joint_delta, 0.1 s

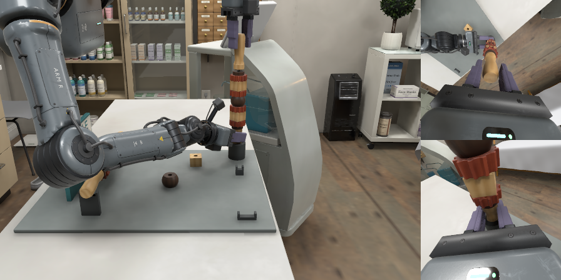R joints 17 32 -63 105 7 -18 -149, 476 34 80, 67 67 -31, 71 -71 0, 29. L joints 127 11 -114 95 -70 34 121, 476 34 350, 1 0 -100, 79 62 1, 39. Torso joints 477. Camera 384 -1022 476, 1 93 -36, 100 -1 0

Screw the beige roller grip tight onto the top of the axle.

R500500500500500500500471 L489502514495481492757482
